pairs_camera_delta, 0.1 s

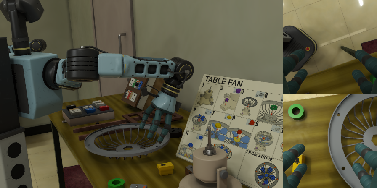R 32 121 1069, -41 91 11, -26 -23 94, 78, tips 19 -47 131, 19 47 131, -19 46 131, -19 -47 131. L -563 -34 1720, -20 96 21, -7 -23 97, 77, tips 19 47 131, 19 -46 131, -19 -47 131, -19 47 131. Base. Camera 481, -6 -97 -23

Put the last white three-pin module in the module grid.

R: position x=+9 y=+24 z=-83 rotation rx=-1.5 ry=-8.5 rz=-2.6 grip=+1 thumb thumb_x=+0 thumb_y=+0 thumb_z=+0 index index_x=+0 index_y=+0 index_z=+0 middle middle_x=+0 middle_y=+0 middle_z=+0 ring ring_x=+0 ring_y=-1 ring_z=+0 | L: rotation rx=-0.1 ry=+0.0 rz=-0.1 grip=-1 thumb thumb_x=+0 thumb_y=+0 thumb_z=+0 index index_x=+0 index_y=+0 index_z=+0 middle middle_x=+0 middle_y=+0 middle_z=+0 ring ring_x=+0 ring_y=-1 ring_z=+0 | base forward=+0 left=+0 turn_left=+0.0
